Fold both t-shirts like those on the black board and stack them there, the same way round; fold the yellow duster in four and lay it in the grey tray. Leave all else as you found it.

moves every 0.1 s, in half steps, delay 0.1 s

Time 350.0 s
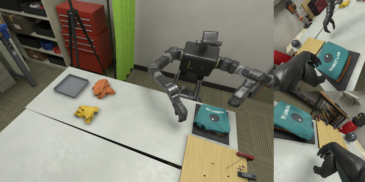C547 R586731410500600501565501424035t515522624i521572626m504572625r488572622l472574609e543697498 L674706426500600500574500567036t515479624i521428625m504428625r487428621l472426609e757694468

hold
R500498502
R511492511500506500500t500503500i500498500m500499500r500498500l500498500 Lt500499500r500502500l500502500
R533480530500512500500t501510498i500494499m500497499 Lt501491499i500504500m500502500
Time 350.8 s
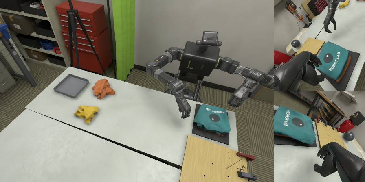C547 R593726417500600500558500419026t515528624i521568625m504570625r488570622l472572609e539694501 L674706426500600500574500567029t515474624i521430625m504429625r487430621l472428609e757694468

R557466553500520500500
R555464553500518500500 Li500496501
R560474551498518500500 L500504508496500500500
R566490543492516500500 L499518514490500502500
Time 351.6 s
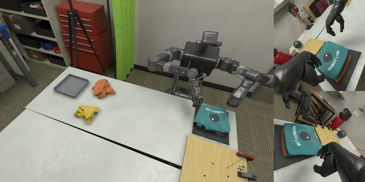C547 R618720434498600493536494407030t515524624i521569625m504569625r488570622l472572609e542684500 L674711428498600493574507567030t515476624i521431625m504431625r487430621l472428609e761696472

R570506533484516503500e552480470 L501532520486498505500
R570510533486516501500e558486467 L501534520486498505500
R568510533486516503500 L501534520486498505500
R570510533484516501500 L501536520486498505500
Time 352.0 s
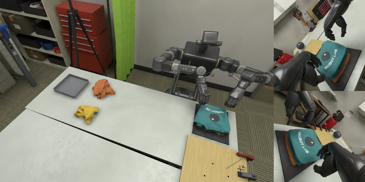C547 R632722439495598483526484405030t515524624i521569625m504569625r488570622l472572609e552680495 L675718431494598483572516568030t515476624i521431625m504431625r487430621l472428609e766698479

R557510527488512501500 L499530516488498503500
R529520513 L500528510
R504526502 L498528502
R494530498500500500500 L496528496
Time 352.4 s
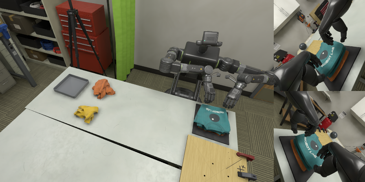C547 R644725444492597475519477404030t515524624i521569625m504569625r488570622l472572609e563679489 L675725434492597475571523567030t515476624i521431625m504431625r487430621l472428609e770700484

R496528498 L496528496
R498526498 L498526496
R500524498 L500524498
R498520498 L498520500
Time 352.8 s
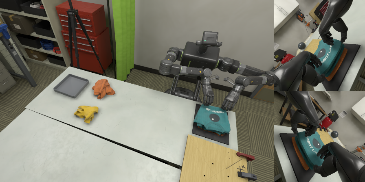C547 R643731443492597475519477404030t515524624i521569625m504569625r488570622l472572609e563683488 L675731433492597476571523567030t515476624i521431625m504431625r487430621l472428609e770701485

R498516500e504506498 L498516500
R498514500e500502500 L498514500
R498514502 L500514500
R498516500 L498514502
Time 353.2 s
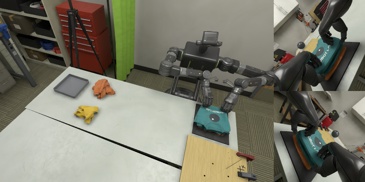C547 R643735442492597475519477404030t515524624i521569625m504569625r488570622l472572609e563684488 L674735432492597476571523567030t515476624i521431625m504431625r487430621l472428609e770701485

R498512500 L498512502
hold
Li500499500
hold
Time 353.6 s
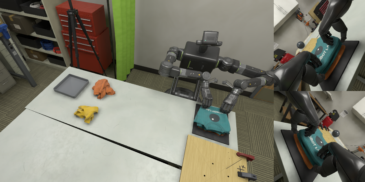C547 R643737442492597475519477404030t515524624i521569625m504569625r488570622l472572609e563686488 L674737432492597475571523567030t515476624i521432625m504431625r487430621l472428609e770701485

L500500502500500500500m500500501
Rm500501501
Li501499501
Rt500502500i500499500m500499500r500497500l500497500 Lt500499501i500500501m500502500r500502500l500502500
R498498500t500505500i500496500m500495500r500494500l500495500 L498498498t500496500i500504500m500506499r500505500l500505500
R498498498m500495500l500495500 L498498496i500505500m500506500l500505500
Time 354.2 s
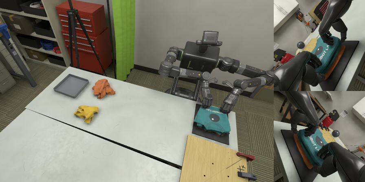C547 R643737442492597475519477404029t515525624i521569625m504569625r488570622l472572609e563686488 L674737432492597475571523567030t515476624i521431625m504431626r487430621l472428609e770701485

R498498496t500504500i500496500m500495500r500494500l500495500 L496498496t500495500i500505500m500505500r500505500l500505500
R498498496t500504500i500496500m500494500r500494500l500495500 L498500496t500496500i500505500m500505500r500505500l500506500
R498498496t500504500i500496500r500494500l500495500 L498500496t500496500i500505500m500506500r500505500l500506500
R496498496t500504500i500496500m500495500r500494500l500495500 L498500494t500496500i500506500r500505500l501506500
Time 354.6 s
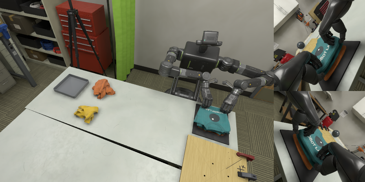C547 R642737441492597475519477404019t515530624i521564625m504563625r488562622l472565609e563686488 L674737431492597475571523567019t515471624i521437626m504437626r487436621l472435609e770702485

R496498496t499504500i500496500m500494500r500494500l501495500 L498500494t500496500i500506500m500506500r500505500l501506500
R496498496t499504500i500496500m500494500r500494500l501495500 L498500494t500495500i500506500m500506500r500505500l500506500
R496498494t500504500i500496500m500494499r500494499l500495500 L500500494t500495500i500507500m500506500r500505500l500506500
R496498496t500505500i500495500m500493499r500494499l500495500 L500500494t499494500i499508499m500507499r500505500l500506500
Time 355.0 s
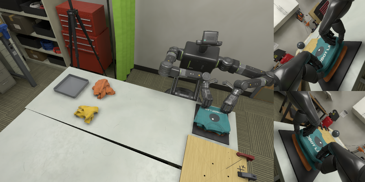C547 R642737440492597475519477405009t515535624i521559625m504557626r488554622l473559609e563686488 L673737430491597475571523567010t516467625i522442626m504443626r487443622l473443610e769702484

R496498498t500505500i500495500m500494499r500494500l500495500 Lt499493499i499509498m500507498r500505500l500506500
Rt500506500i499495500m500494500l500495500 Lt500496499i499506499m500508499r500505500
Rt500508499i499494499m500493499l500495500 Lt500489497i499507498m500504498r500506500
Rt500504499i500493499 Lt502477492i499513495m501507496
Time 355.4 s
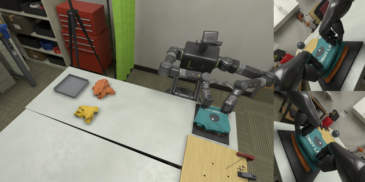C547 R642737439492597475519477405003t515537626i521556626m503553626r487548622l472552609e563686488 L673736429491597475571523567006t515467626i521446627m504447627r487449622l472450610e769702483

Ri500493498m501497498 Lt503465486i498518492m501510494
Ri500492498 Lt504463483i498520491m501511494
Rt501517495i499493497m501493497 Lt504462483
R498500502t502529489i498487495m501490496 Lm501512494
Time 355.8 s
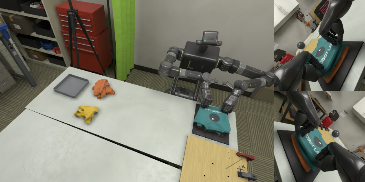C547 R642736439492597475519477405002t515535626i522552626m504552627r488547622l472549609e563686488 L673736429492596475571523567003t516467626i524450626m504448626r487453622l472451610e769702483

Rt504538483i498482492m501487494
R498496500 L500498498
R496482496t504536483i499481491 L500484496
R494466492i502480491 L498468492
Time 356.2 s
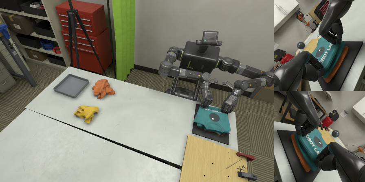C547 R642736439492597475519477405000t514539625i517554626m501551627r488547622l472549609e563686488 L673736429492597475571523567003t515465625i522447626m503447626r487453622l472451610e769702483

R494456490 L496456490
R496452492 L494452490
R496452492e500474506 L496454492m502512494
R494454492e502474506 L496454492
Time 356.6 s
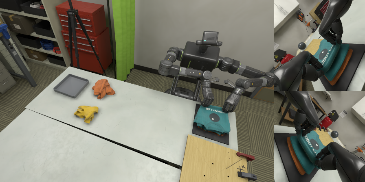C547 R641729437492597476519477404000t517540625i521554627m502549626r488547622l472549609e562683489 L673729427492597476571523567002t515464625i522447627m503447627r487453622l472451610e767701481

R494454492e500476506 L494454490
R496458492e502480506 L494456490e491486484
R498472496 L496472496
hold
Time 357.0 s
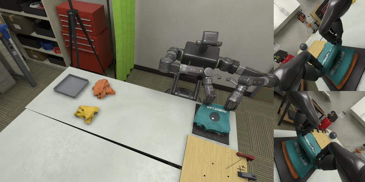C547 R640721435492597476519477404000t517540625i521554627m502549626r488547622l472549609e562678490 L672721425492597476571523567002t516464625i522447627m505447627r487453622l472451610e765700477

hold
hold
hold
hold
R494482490 L496482490
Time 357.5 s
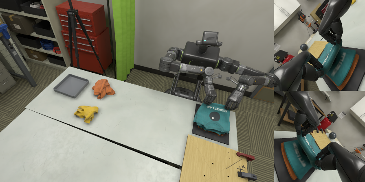C547 R641720434492597476519477404000t516540625i521554627m502549626r488547622l472549609e562677490 L672720424492597475571523567002t516464625i522447627m505447627r487453622l472451610e765699477

R491468478 L493466478
R487456469 L489456469
R487458471 L489456469
R489456471 L489456469
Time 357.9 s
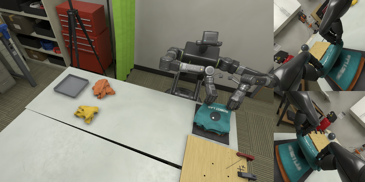C547 R639714430492597476519478404000t517540625i521554627m502549626r488547622l472549609e562676491 L671714420492597476571523567002t516464625i522447627m505447627r487453622l472451610e762698474

R489456471 L489456469
R489456471 L489458471
R489458471 L489456471
R489456469 L491456472
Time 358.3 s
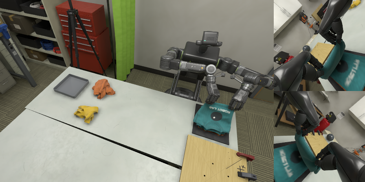C547 R637706424492597476519478404000t517540625i521554627m502549626r488547622l472549609e563673491 L669706413492597476571523567002t516464625i522447627m505447627r487453622l472451610e758696468

R489458469e514484501 L489456469
R485458469 L487460469
R484464467 L484462467
R482466465 L482466465
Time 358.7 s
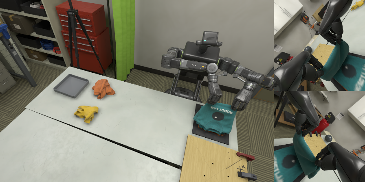C547 R635698417492597476519478404000t517540625i521554627m502549626r488547622l472549609e565670491 L667698407492597476571523567002t516464625i522447627m505447627r487453622l472451610e752694463

R482466465 L482466463
R480464465 L482466463
R480464465 L482464465
R482466465 L482466465
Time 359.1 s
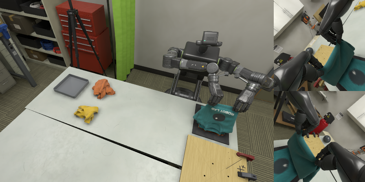C547 R631692409492597476519478404000t517540625i521554627m502549626r488547622l472549609e567669491 L663692399492597476571523567002t516464625i522447627m505447627r487453622l472451610e745691458

R480468467 L478466467e463478480
R463478480 L463476480
R446488497 L446488497
R434496507e451502518 L436496507
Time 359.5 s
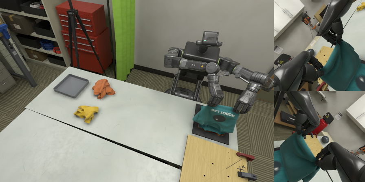C547 R626687404492597476519478404000t517540625i521554627m502549626r488547622l472549609e570669490 L658687394492597476571523567002t516464625i522447627m505447627r487453622l472451610e738687454

R431498509e451506518 L431498509
R434496507e455510516 L436498507
R436498507e455512518 L436498507
R436500507 L436500507
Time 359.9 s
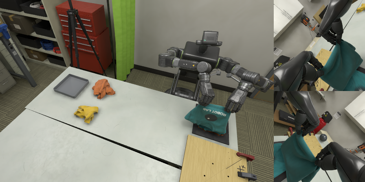C547 R613687405492597475519477405000t517540625i521554627m502549626r488547622l472549609e560669494 L645687395492597476571523567002t516464625i522447627m505447627r487453622l472451610e729685451

R434498507 L434496507498500500500
R433498509 L436496507
R434496507 L433496509
R434496507 L435496509
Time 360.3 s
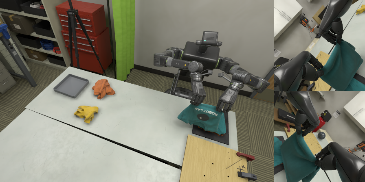C547 R601687406492597475519477405000t517540625i521554627m502549626r488547622l472549609e552671498 L632687396492597475571523567002t516464625i522447627m505447627r487453622l472451610e720683448

R434498507 L436498507
R432504507 L434504505e446488493
R432510503 L432508503
R430512501e467516522 L430510503
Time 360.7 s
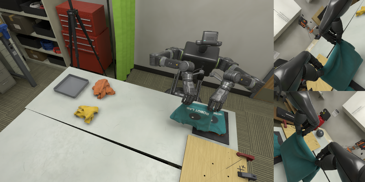C547 R587688407492597476519477404000t517540625i521554627m502549626r488547622l472549609e545674502 L619688397492597475571523567002t516464625i522447627m505447627r487453622l472451610e709681446

R430512501 L430512503
R430512503 L430514503
R432510503 L432512501
R430512503 L432514501
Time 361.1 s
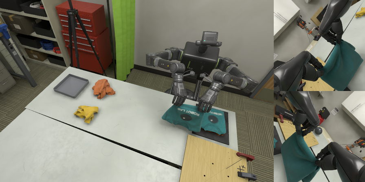C547 R574691407492597475519477404000t517540625i521554627m502549626r488547622l472549609e538677506 L605691397492597475571523567002t516464625i522447627m505447627r487453622l472451610e698681446

R432512501 L432512501
R432512501 L432512501
R432512501e483514513 L432512503
R430512503e483512515 L434512503
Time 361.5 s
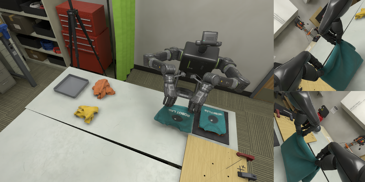C547 R560694407492597476519477404000t517540625i521554627m502549626r488547622l472549609e534681509 L591694397492597475571523567002t516464625i522447627m505447627r487453622l472451610e685681447

R436512503e485512515 L436512503
R450520508 L452520508
R467530510 L467530512
R479536515 L481536513
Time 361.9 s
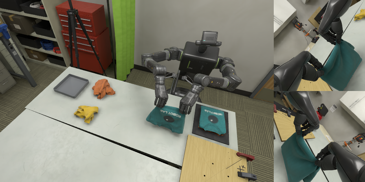C547 R548698408493597475519477404000t517540625i521554627m502549626r488547622l472549609e530683513 L579698398493597475571523567002t516464625i522447627m505447627r487453622l472451610e672681450

R483534515 L483536515e486514499
R479536517 L481536515
R481534517 L481532519
R491528526498500500500 L493528526
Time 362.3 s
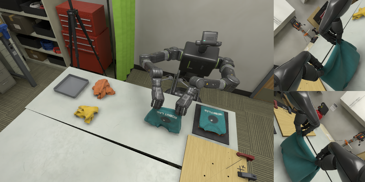C547 R543705410492597475519477404000t517540625i521554627m502549626r488547622l472549609e526688517 L575705400492597475571523567002t516464625i522447627m505447627r487453622l472451610e670684450

R504520532 L504522534498500502500
R512516539496500502500 L512516537496500502500
R514516541 L514516539496500502500
R512516541496500502500 L512518539496500500500
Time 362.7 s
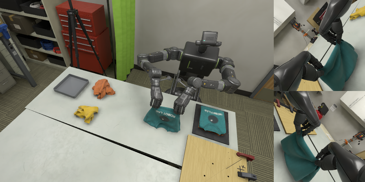C547 R544710416492596473519475405000t517540625i521554627m502549626r488547622l472549609e522691523 L575710406491596473570525567002t516464625i522447627m505447627r487453622l472451610e673687448

R510516539 L512518539496500500500
R510518539496500502500 L510516539e516506495
R510516539e484506533 L512516539498500502500e516504495
R510520539498500502500e486506533 L512518539498500502500
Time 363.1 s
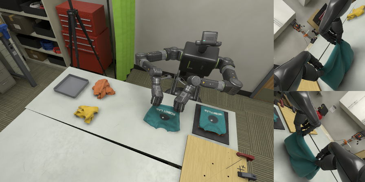C547 R546714424491595471519473406000t517540625i521554627m502549626r488547622l472549609e518694530 L577714414491595471570527566002t516464625i522447627m505447627r487453622l472451610e677689447

R510518537498500500500e488506531 L512520537
R510524537498500500500 L510524537498500500500
R510524535 L510524537
R510524535 L510524537
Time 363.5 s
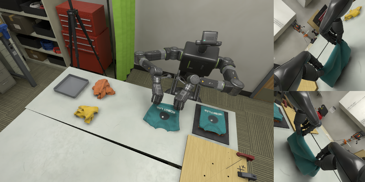C547 R547718431490595469519471406000t517540625i521554627m502549626r488547622l472549609e515696537 L579718421490595469570529565002t516464625i522446627m505447627r487453622l472451610e680690446

R510522537498500502500 L512522535498500500500
R510522537 L512524535
R512522537 L510524537
R510522537498500500500 L510524537
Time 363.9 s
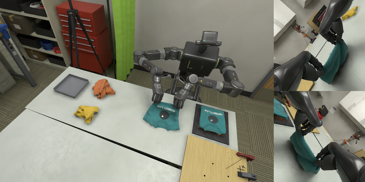C547 R549723438490594468519470406000t517540625i521554627m502549626r488547622l472549609e513698544 L581723427490594468570529565002t516464625i522446627m505447627r487453622l472451610e681693445

R510524535 L510522535498500500500
R509526530 L509524530
R509528526 L509528528
R509528524 L507530524e500514500
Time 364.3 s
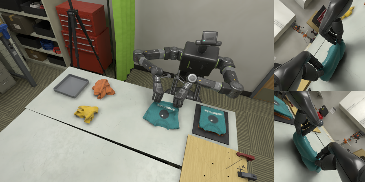C547 R551729444490594467519470407000t517540625i521554627m502549626r488547622l472549609e512700550 L582729434490594467570530565002t516464625i522446627m505447627r487453622l472451610e682696445

R507528524 L509528524e500512500
R507528524 L509528524e500514500
R507528524 L509530524e502518498
R507528522 L507528522e498518500
